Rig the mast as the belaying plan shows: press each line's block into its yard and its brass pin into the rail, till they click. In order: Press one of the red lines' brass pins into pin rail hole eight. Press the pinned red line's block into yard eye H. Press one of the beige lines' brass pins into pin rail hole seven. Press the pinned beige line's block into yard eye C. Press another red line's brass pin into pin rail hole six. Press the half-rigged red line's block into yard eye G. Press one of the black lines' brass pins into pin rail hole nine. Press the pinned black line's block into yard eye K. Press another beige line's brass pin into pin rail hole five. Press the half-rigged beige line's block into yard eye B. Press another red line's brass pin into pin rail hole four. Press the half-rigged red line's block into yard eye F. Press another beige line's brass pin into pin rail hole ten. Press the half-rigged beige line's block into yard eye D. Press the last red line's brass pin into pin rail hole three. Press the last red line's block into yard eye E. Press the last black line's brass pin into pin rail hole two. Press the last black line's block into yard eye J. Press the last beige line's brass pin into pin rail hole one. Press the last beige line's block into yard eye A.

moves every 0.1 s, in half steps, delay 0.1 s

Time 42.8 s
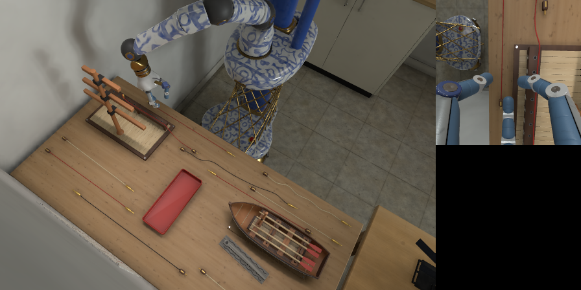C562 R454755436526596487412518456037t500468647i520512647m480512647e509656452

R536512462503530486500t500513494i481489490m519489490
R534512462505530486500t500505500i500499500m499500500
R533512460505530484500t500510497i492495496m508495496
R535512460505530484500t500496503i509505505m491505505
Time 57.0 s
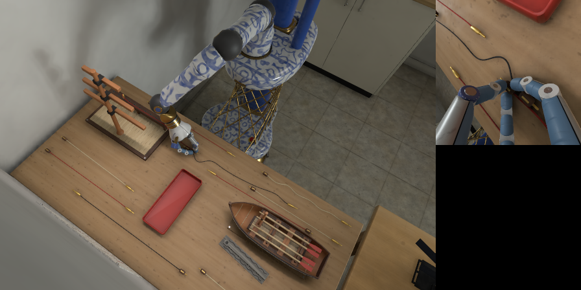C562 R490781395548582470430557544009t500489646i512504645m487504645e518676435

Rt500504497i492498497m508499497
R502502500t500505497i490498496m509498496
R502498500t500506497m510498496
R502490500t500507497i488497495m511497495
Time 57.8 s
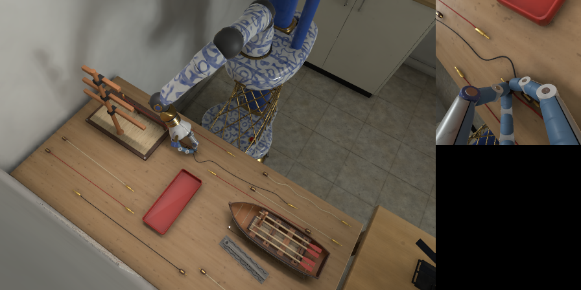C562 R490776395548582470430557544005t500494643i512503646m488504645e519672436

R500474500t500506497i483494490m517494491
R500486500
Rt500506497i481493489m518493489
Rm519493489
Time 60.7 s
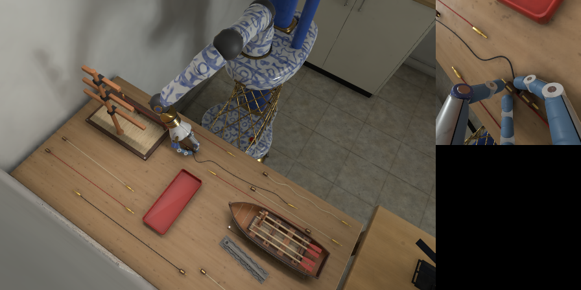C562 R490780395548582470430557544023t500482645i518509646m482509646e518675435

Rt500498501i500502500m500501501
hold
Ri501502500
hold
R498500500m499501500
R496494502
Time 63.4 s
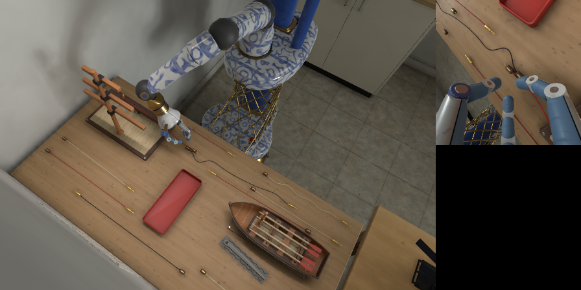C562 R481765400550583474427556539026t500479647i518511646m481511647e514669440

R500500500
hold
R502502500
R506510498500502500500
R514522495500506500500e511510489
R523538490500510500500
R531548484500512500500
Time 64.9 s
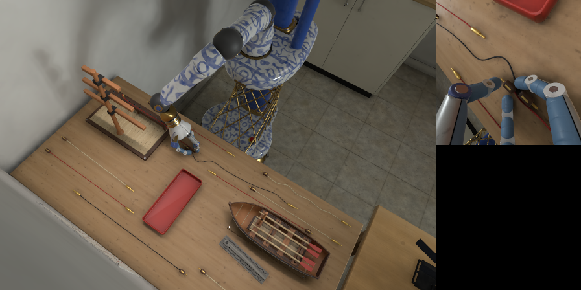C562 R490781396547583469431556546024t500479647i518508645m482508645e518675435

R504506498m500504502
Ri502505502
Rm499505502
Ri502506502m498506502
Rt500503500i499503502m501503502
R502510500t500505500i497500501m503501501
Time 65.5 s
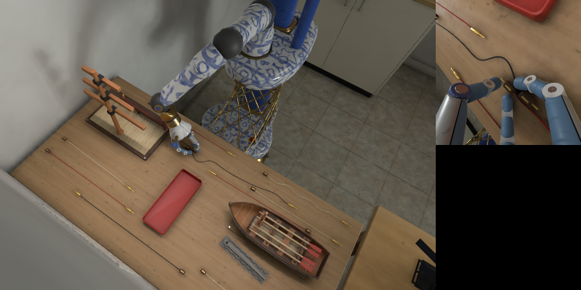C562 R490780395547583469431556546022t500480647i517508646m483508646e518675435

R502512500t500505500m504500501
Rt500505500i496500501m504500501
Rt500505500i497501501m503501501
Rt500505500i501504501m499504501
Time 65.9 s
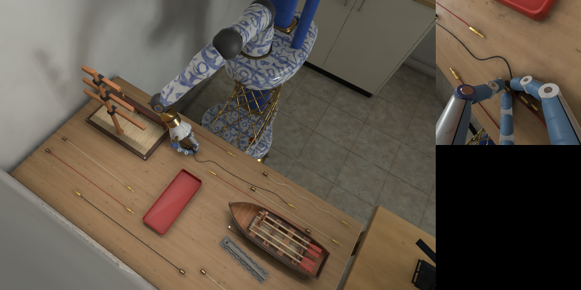C562 R490781395547582469431557546011t500486647i513504646m487504646e518675435

Rt500503498i497502499m504502499
Rt500509495i489497495m511497495
Rt500505497i492499498m508499498
Rt500505498i492499498m508499498
Rt500506498i491498497m509498497
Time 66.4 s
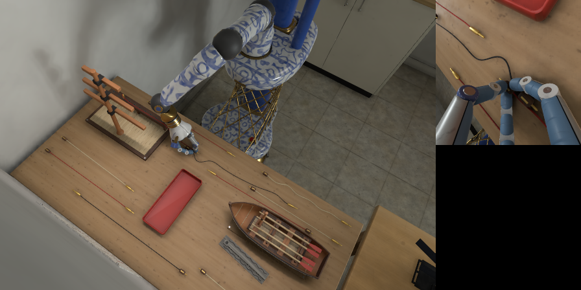C562 R490781395547582469432557546008t500489646i512503645m488503645e518675435

R502504498t500507497i490498496m510498496
R502500498t500508496i488497495m511497495
R502492500i487496494m512496494
R500482500t500509495i486495493m513495493
R500468500t500508496i485495493m514495493
R500460500t500506497i485495492m516495492
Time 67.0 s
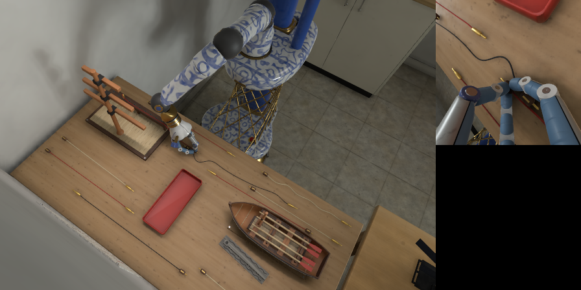C562 R490780395547582469432557546005t500494644i512503645m488503645e518674436

R500466500t500506497i484494491m517494491
R500474500i483494490m518493490
R500486500t500507496i481493489m518493489e508496497
Rm519493489
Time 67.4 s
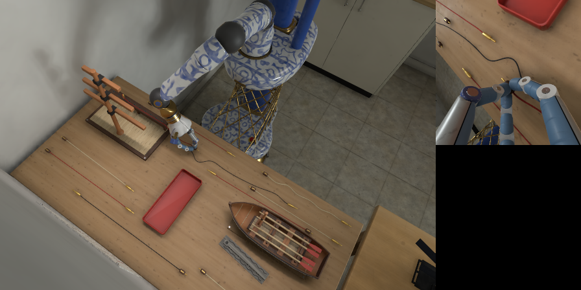C562 R490772395547582469432557546003t500496643i512503646m488503646e520669437

hold
hold
R500506502
R500514500
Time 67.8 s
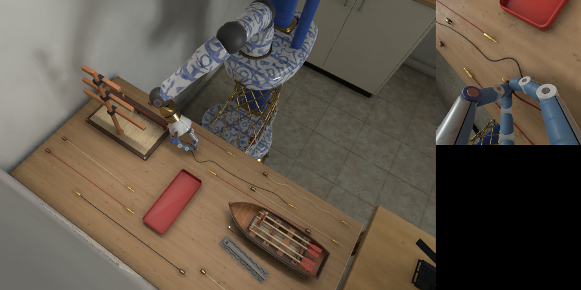C562 R490772395547582469431557546003t500496643i512503646m488503646e520670436

R500522500
R500528500
R500528500
R500524500
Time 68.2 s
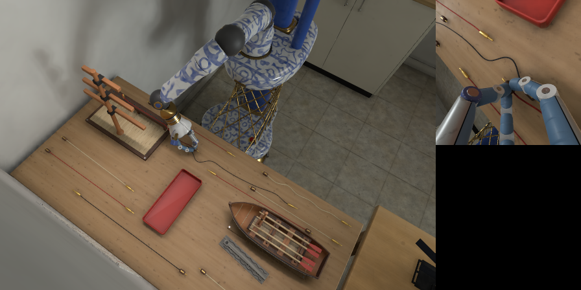C562 R490777395547582469432557546003t500496643i512503646m488503646e519673436

R500516500
R500508500t500505497
R500504500
hold
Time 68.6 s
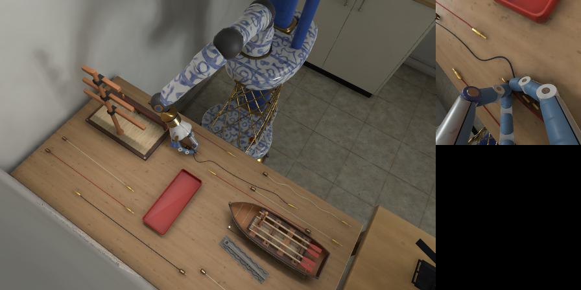C562 R490780395547582469431557546003t500496643i512503646m488503646e518675435

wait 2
Ri480493488
Rt500503499i490496495m510497495
Rt500500501i500500501m501500500
Rt500499500i501500500m499500500
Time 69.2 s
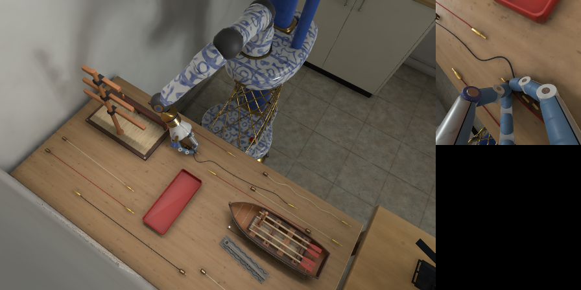C562 R490780395547582469432557546004t500496643i512503646m488503646e518675435

Rt500498499i501501499m499501499
Rt500497499i501501499m499501499
Rt500497500i502502499m498501499
Rt500490502i505505500m494505500
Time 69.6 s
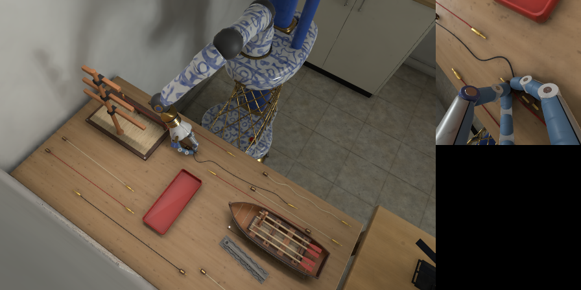C562 R490780395547582469432557546008t500494642i514504646m486504646e518675435

Rt500489503i504505501m495505501
Rt500490503m497504501
Rt500494502i501502501m500502501
Ri500502500
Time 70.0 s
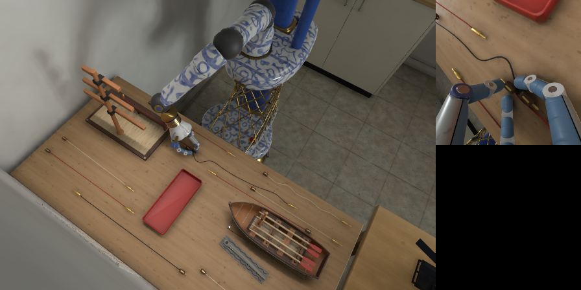C562 R490780395547582469431557546023t500482646i518508646m482509646e518675435

Ri500503501m500502501
hold
Ri501503501m500503501
hold
R498498502m500503500
R494492504i501503500
R489480509t500499500i501503500m499503500
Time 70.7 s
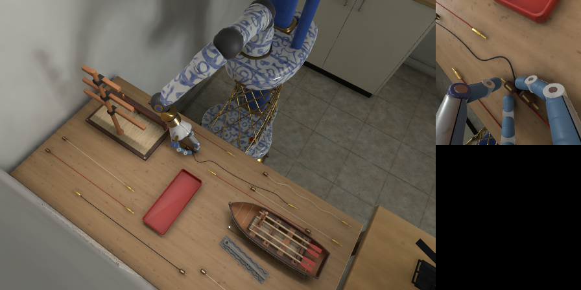C562 R490780396547582469431557546026t500480646i518511647m482511647e518674435

R483468513i501500500m499500500
R477462516i500499500m500499500
R475460516
R477458516i499499500
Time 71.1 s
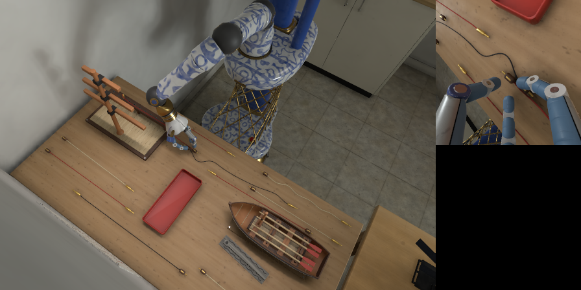C562 R485772399547583469431556546027t500479646i519511647m482511647e517670438

R479458515
R481466513e498488506
R485476509
R492486505
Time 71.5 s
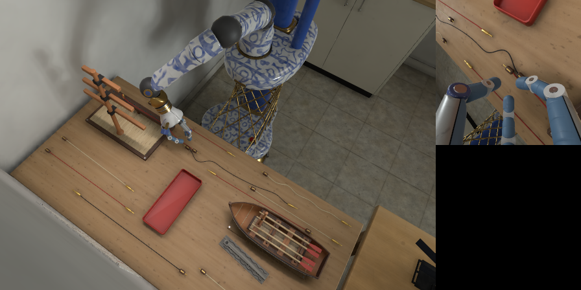C562 R481765401547582469431557546026t500479646i518511647m482511647e516667440

hold
hold
hold
R500502498500496500500
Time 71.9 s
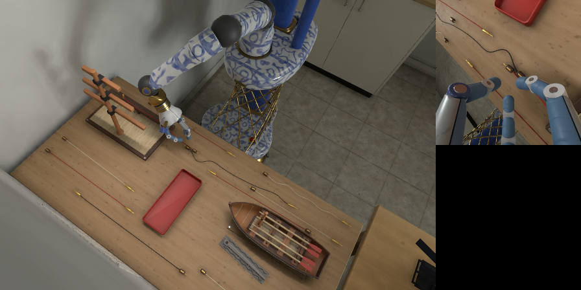C562 R481764401547582469432557546026t500479646i518511647m482511647e516666440

R500502498500494500500
R500504496500492500500
R502504496500490500500
R502502496500490500500
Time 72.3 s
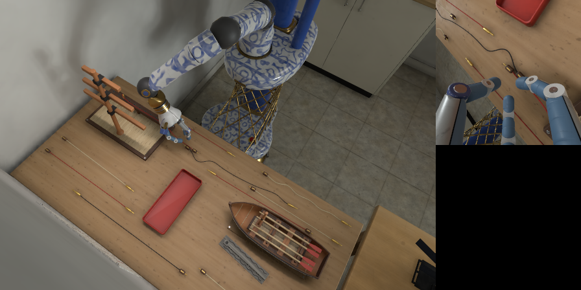C562 R481765401549582472429557542026t500479646i518511647m482511647e515668440

R500502496500492500500
R500502498
R500500498500498500500
R502500500
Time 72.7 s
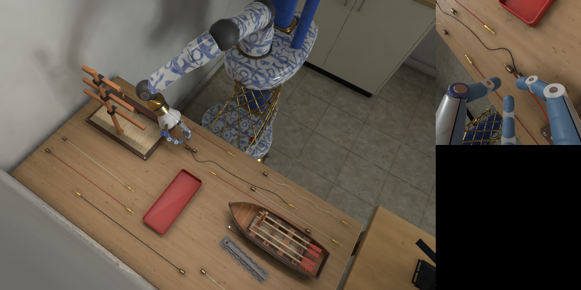C562 R481765400550583474427556539026t500479646i518511647m482511647e515670439

hold
hold
R506508498498502500500
R514522493498506500500
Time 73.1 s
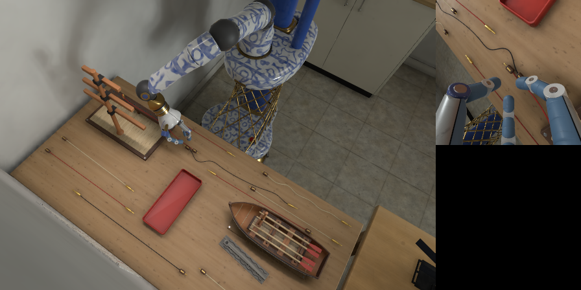C562 R482766400550582473428557539026t500479646i518511647m482511647e515670439

R523536488500512502500
R531548488500516502500
R533548486500514500500
R529542484500508500500
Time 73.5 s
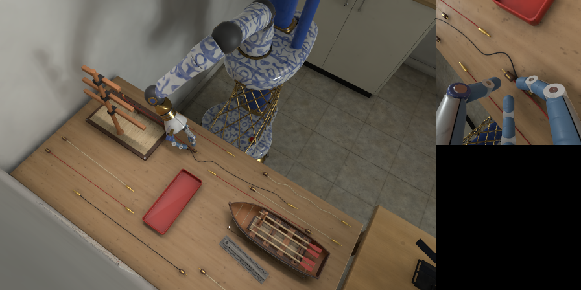C562 R487775397547582468431557546026t500479646i518511647m482511647e517671437

R521532487
R514524493
R506516498e506512494
R502510498
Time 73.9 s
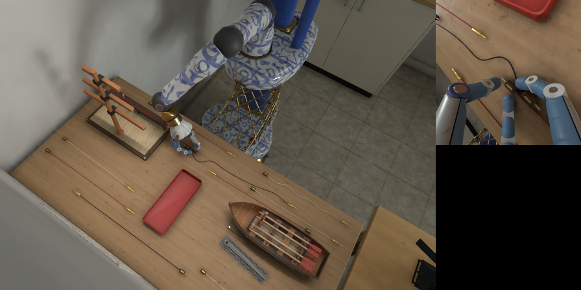C562 R490780396546583468432556547025t500479646i518509646m482509646e519674435

hold
Ri501503501
Rm499504502
Ri502504502
Rt500502501i499502502m501503502
R502508500t500504500i497500501m503500501
R502512500t500505500i497500501m504500501
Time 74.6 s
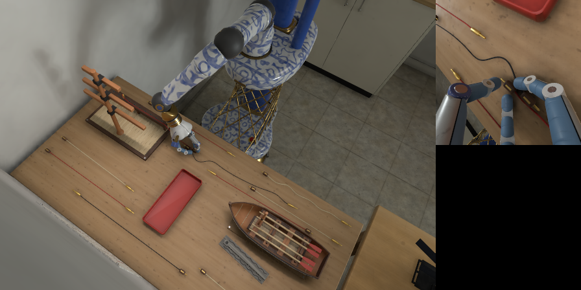C562 R490781395546583468432556547020t500481647i516507646m484507646e519674435

Rt500505500i496500501m504500501
Rt500505500i497501501m504501501
Rt500505500i501504501m499504501
Rt500505500
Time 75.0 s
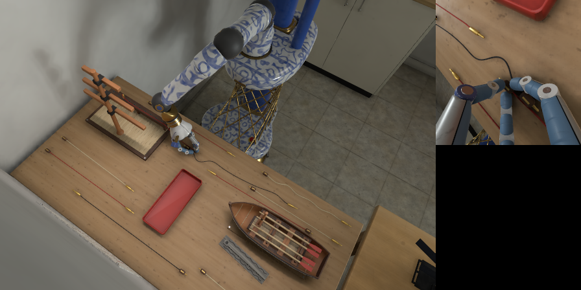C562 R490781396546583468432556546011t500487647i513504645m487504645e518675435

Rt500503498i495501499m505501499
Rt500505497i492499498m508499498
hold
Ri491499497m509499497
R502504498t500505497i490498496m510498496
R502500498t500506497i489498496
R502490500t500507497i488497495m512497495
R502480500
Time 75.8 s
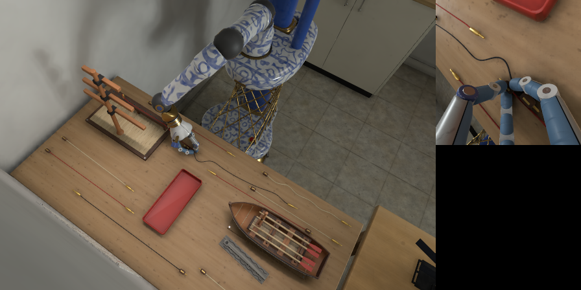C562 R490781395546583468432556547006t500492644i512504646m488503646e519674435

R502468500t500506497i486495493m514496493
R500462500i485495492m515495492
R500466500t500505497i484494491m516494491
R498474500t500505497m517494491
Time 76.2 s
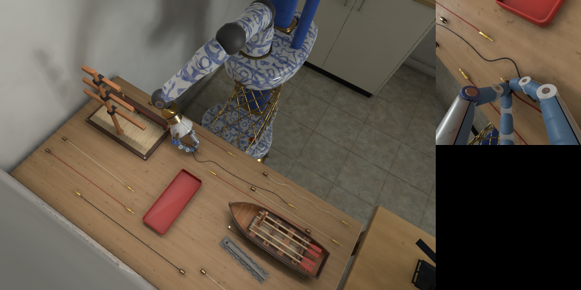C562 R491774395546583468432556547004t500495643i512503646m488503646e520669437

Rt500506497i482494490m518494490
R500494500t500506497i481493489m519493489
hold
hold
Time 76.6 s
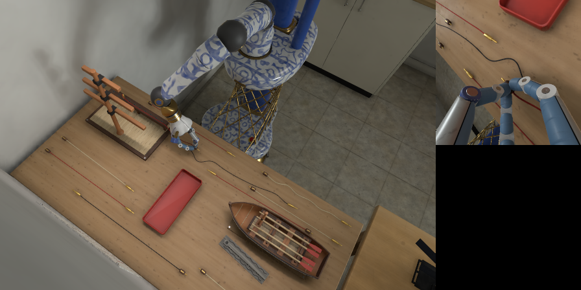C562 R491772395546583468432556547003t500496643i512503646m488503646e521668437

R500506500
R500514500
R500522500
R500528500
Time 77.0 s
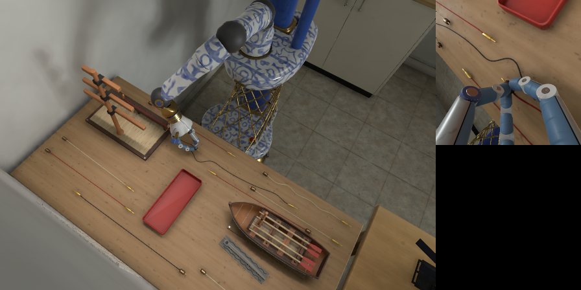C562 R491775395546583468432556547003t500496643i512503646m488503646e520670436

R500528500
R500524500e499518492
R500516502m519494489
R500510500
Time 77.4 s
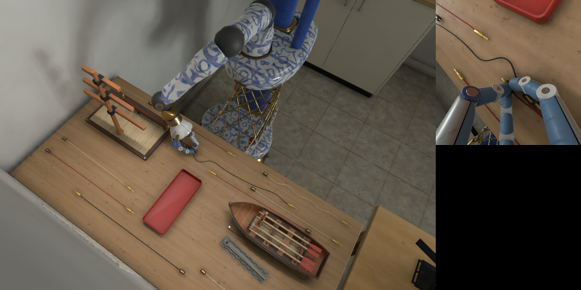C562 R491780395546583468432556547003t500496643i512503646m488503646e519673435

hold
R500502500i480494488
hold
hold
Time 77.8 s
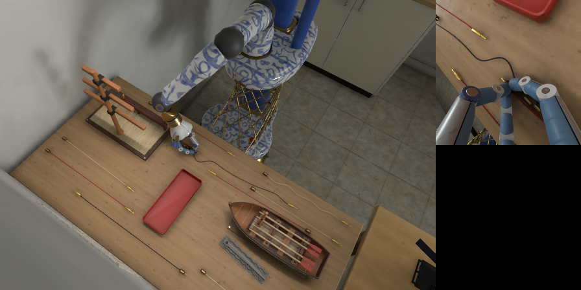C562 R491780395546583468432556547003t500496643i512503646m488503646e519674435

Rm520494488
hold
Rt500502499i490497495m510497495
Rt500499500i499500500m500499500
Ri501500500m499500500
Rt500498500i501501500m499501500
Rt500498500i501501499m499502499
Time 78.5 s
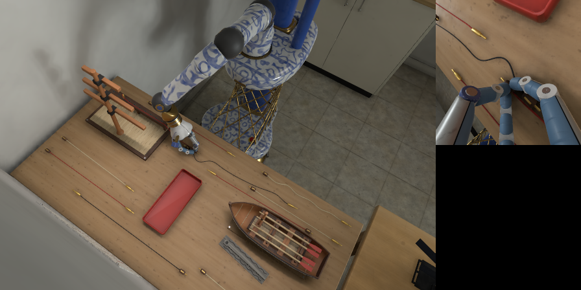C562 R491780395546583468432556547006t500494643i514504646m486503646e519674435

Rt500497500i502502499m498502499
Rt500490502i506505500m495505500
Rt500489503i505505501m496505501
Rt500491503i502504501m497504501
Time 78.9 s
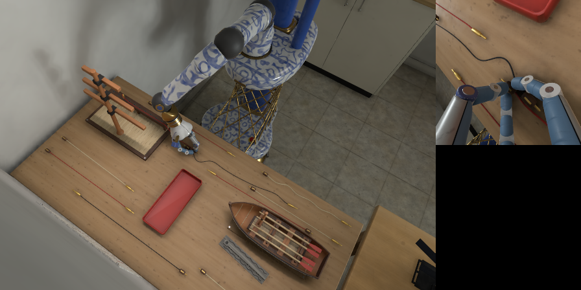C562 R491780395546583468432556547017t500487644i517507646m483507646e519674435

Rt500495502m499503501
Rt500497501i500502501
hold
Ri500502500m499503500
Rt500499500
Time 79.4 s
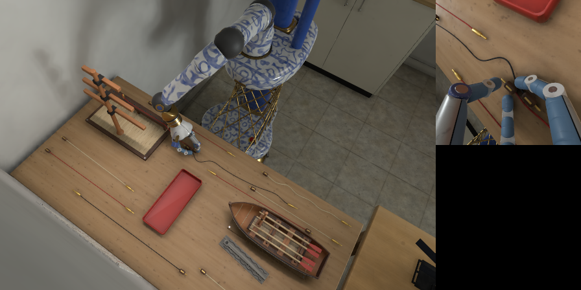C562 R491780395546583468432556547025t500479646i518509646m482510646e519674435

Ri500503500
R500504500t500505500i496499501m503499501
R500510500t500505500
R500512500t500505500i496499500
Rt500505500i495499500m504500500
Rt500505500m504501501
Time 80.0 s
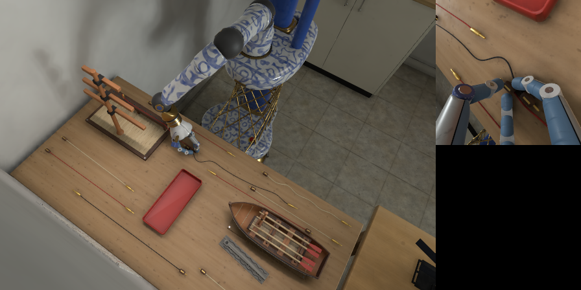C562 R490781395546583468432556547015t500485646i514505646m485505646e518674435

Rt500505500i496501501m504501501
Rt500501499i499502500m501503500
Rt500507497i491498496m509499497
Rt500512494i484494491m516495492
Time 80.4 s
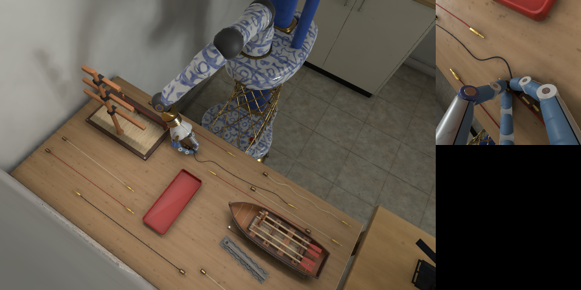C562 R490781395546583468432556547010t500488646i512504646m487504646e518674435

Rt500515492i480492488m520492489
R502502500
R502498500
R502490500i481492489
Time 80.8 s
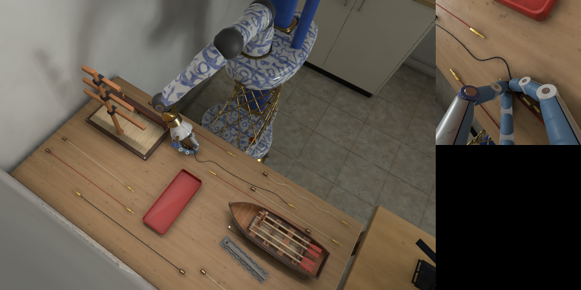C562 R490781395546583468432556547007t500490646i511503645m488504645e519674435

R500480500
R500478500
R500482500
R500490500
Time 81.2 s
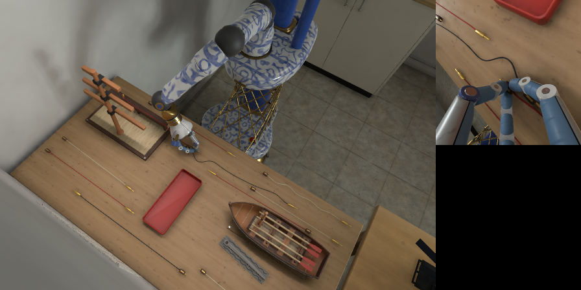C562 R491777395546583468432556547007t500490646i511503645m488504645e520672436

hold
hold
R505500508
R511502515
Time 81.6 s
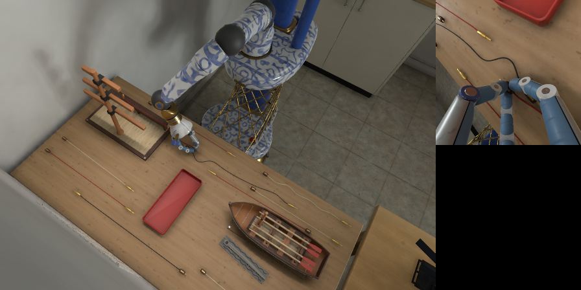C562 R491777396546583468432556547007t500490646i511503645m488504645e520671436

R518504525
R520506531
R518512529
R511514519
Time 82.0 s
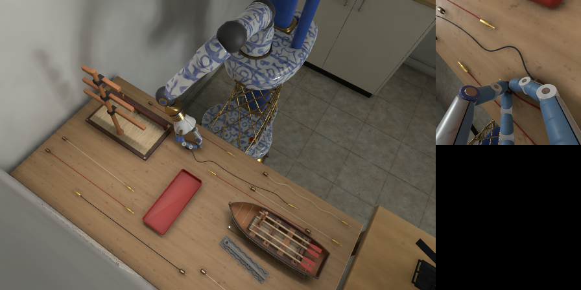C562 R495779401546583468432556547007t500490646i511503645m488504645e521668437

R507514510e504508496
R502510504e504510494
R500506500
R500502500
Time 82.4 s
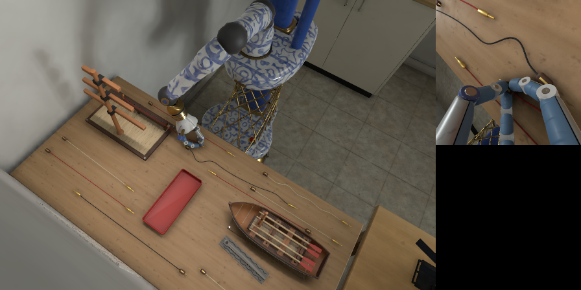C562 R495781403546583468432556547007t500490646i511503645m488504645e521670436

hold
hold
Rt500510494i485494492m514494492
Rt500504498i495498498m505498498
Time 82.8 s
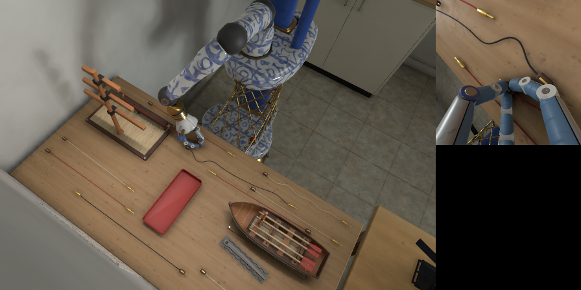C562 R495781403546583468432556547007t500490646i511503645m488504645e521670436

Rt500499500i501500500m499500500
Rt500499500i501501500m499501500
Rt500497500i501501499m499501499
Rt500497500i501501499m499502499
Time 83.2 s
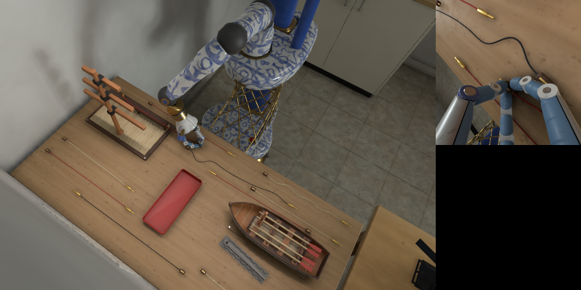C562 R495781403546583468432556547011t500489646i514504646m486504646e521670436

Rt500492500i504504500m496504500
Rt500492501i505505501m495505501
Ri504505501m496504501
Ri503505502m497505502
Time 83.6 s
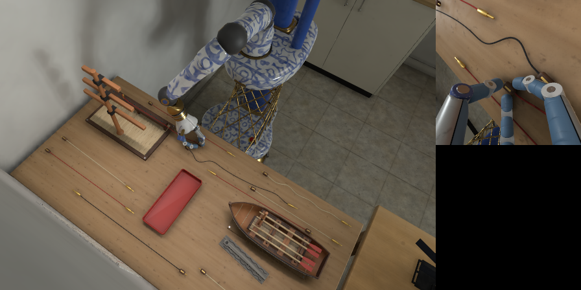C562 R495781403546583468432556547022t500481646i517507645m483507645e521670436

Ri503505502m497505502
R502502500t500499500i503505502m497506502
R502504500i504505502m496506502
R502508500i504506502m496506502
R502512500m496506503
Ri504507502m495507503
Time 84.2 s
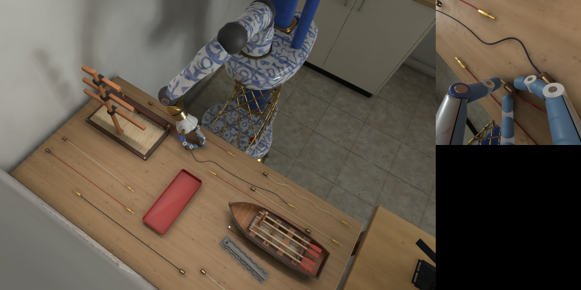C562 R496781403546583468432556546023t500479647i517508645m483508645e521670436

Ri505508503m495508503
Rm494509504
Ri505509503m494510504
Rt500503500i501505503m498506503
R502512498t500505500i498502502m502502502
Rt500505500i497501502m502501502
Rt500505500i496501501m503501501
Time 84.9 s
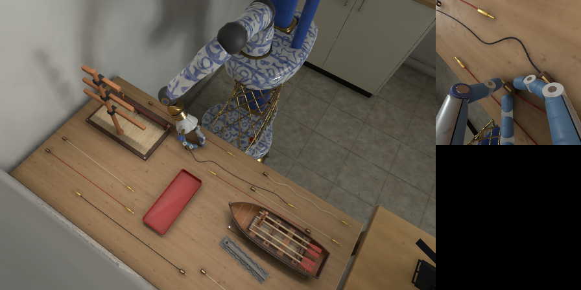C562 R495781403546583468432556547019t500483647i516506645m484506645e521670436

Rt500505500i496501501m503502501
Rt500505500i496502501m503502501
Rt500502499i498502500m502503500
Rt500507496i491498496m509499496
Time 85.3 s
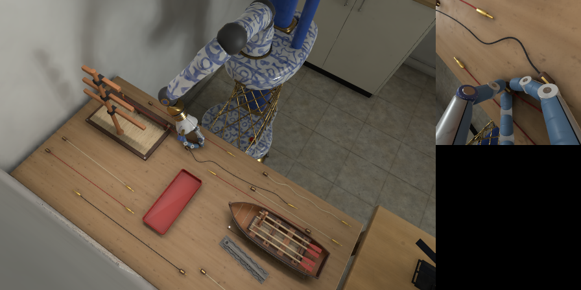C562 R495781403546583468432556546011t500487647i512504646m487504645e521670436

Rt500512493i485495491m515495492
Rt500513492i483494490m517494491
Rt500511494
hold
Rt500509495
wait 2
